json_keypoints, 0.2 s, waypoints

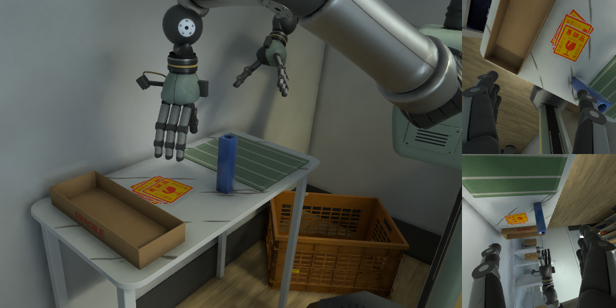R 511 -20 259, -4 71 -71, -99 4 9, 126, tips 0 -75 145, 23 74 147, 0 74 147, -23 74 147. L 519 354 210, 0 0 -100, 26 -97 0, 126, tips 0 76 145, 23 -74 147, 0 -74 147, -23 -74 147. Base. Camera 85 960 516, 42 -81 -41, -87 -48 6
{"right": {"points": [515.3, -105.4, 344.2, 583.8, -23.6, 252.8, 438.4, -17.4, 266.2], "thumb": [0.0, -75.3, 145.1], "index": [23.0, 73.6, 146.7], "middle": [0.0, 73.6, 146.7], "ring": [-23.0, 73.6, 146.7]}, "left": {"points": [518.7, 354.5, 329.8, 537.7, 283.5, 210.1, 499.7, 424.6, 209.6], "thumb": [0.0, 75.7, 144.9], "index": [23.0, -74.0, 146.6], "middle": [0.0, -74.0, 146.6], "ring": [-23.0, -74.0, 146.6]}, "base": [0.0, 0.0, 0.000]}

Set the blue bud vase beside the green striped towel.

{"right": {"points": [510.2, -89.9, 348.1, 579.3, -9.1, 256.3, 433.4, -9.4, 262.5]}, "left": {"points": [518.6, 354.2, 330.1, 537.6, 283.3, 210.3, 499.6, 424.4, 209.9]}, "base": [-0.1, -0.1, 0.000]}
